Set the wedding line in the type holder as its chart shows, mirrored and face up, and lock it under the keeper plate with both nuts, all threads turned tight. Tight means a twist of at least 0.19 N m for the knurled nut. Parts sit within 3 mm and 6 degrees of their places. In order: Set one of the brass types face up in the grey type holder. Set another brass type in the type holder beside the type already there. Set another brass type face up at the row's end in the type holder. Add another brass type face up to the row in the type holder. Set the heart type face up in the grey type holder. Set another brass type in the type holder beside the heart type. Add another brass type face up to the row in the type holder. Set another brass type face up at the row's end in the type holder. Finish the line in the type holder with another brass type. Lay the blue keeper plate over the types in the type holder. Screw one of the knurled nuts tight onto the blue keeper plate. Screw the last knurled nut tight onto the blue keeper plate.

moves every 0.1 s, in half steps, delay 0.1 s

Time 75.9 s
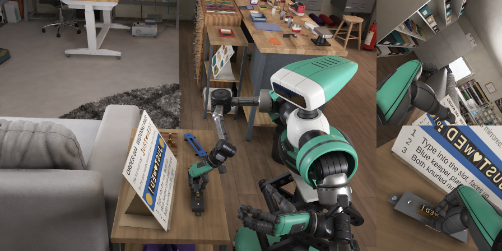C533 R522749516503600496400503503005t515531624i516560626m506544568r490541561l479540555e549694603 L554664418430488570571499570096t515512623i521394624m504394625r487393622l472396602e642740435

Rt500497500i499505500m500500502r500500501l500500501
Rt500499500r500500502l500500502
Rm500500502
Rm500500502r500500502l500500502
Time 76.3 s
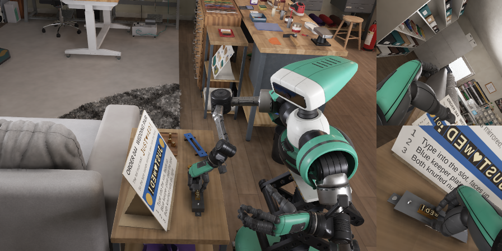C533 R522749516503600495400503503010t515528624i515564626m506544570r490541562l479540556e549694603 L554664418430488571571499570096t515512623i521394624m504394625r487393622l472396602e642740435

R500498500m500500502r500500502
R500494500m500500502
R500486503m500500502r500500502l500499501
R501478504m500500502
